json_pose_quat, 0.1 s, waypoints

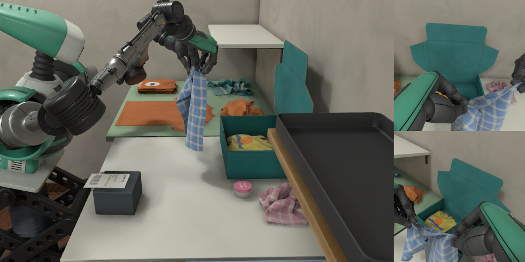R 573 -50 1168, -4 41 -91, 95 30 9, 0, tips 15 37 125, 21 51 126, 5 51 126, -13 47 122, -28 48 109. L 548 70 1128, 18 -63 -76, -97 -24 -3, 0, tips 15 -41 125, 22 -52 126, 7 -50 126, -12 -47 122, -28 -49 110. Base. Camera 518 -1116 1418, 4 92 -40, 100 -4 0
{"right": {"position": [0.573, -0.050, 1.168], "rotation": [0.137, -0.571, -0.794, -0.159], "gripper": 0.000, "thumb": [0.015, 0.037, 0.125], "index": [0.021, 0.051, 0.126], "middle": [0.005, 0.051, 0.126], "ring": [-0.013, 0.047, 0.122], "little": [-0.028, 0.048, 0.109]}, "left": {"position": [0.548, 0.070, 1.128], "rotation": [0.201, 0.736, -0.581, 0.284], "gripper": 0.000, "thumb": [0.015, -0.041, 0.125], "index": [0.022, -0.052, 0.126], "middle": [0.007, -0.050, 0.126], "ring": [-0.012, -0.047, 0.122], "little": [-0.028, -0.049, 0.110]}, "base": [0.000, 0.000, 0.000]}

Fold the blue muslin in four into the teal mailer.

{"right": {"position": [0.569, -0.040, 1.208], "rotation": [0.081, -0.525, -0.839, -0.116], "thumb": [0.021, 0.080, 0.102], "index": [0.018, 0.026, 0.113], "middle": [0.005, 0.038, 0.119], "little": [-0.028, 0.049, 0.109]}, "left": {"position": [0.542, 0.069, 1.120], "rotation": [0.206, 0.765, -0.523, 0.314], "thumb": [0.021, -0.082, 0.102], "index": [0.019, -0.027, 0.115], "middle": [0.005, -0.038, 0.119]}, "base": [0.001, 0.000, 0.000]}
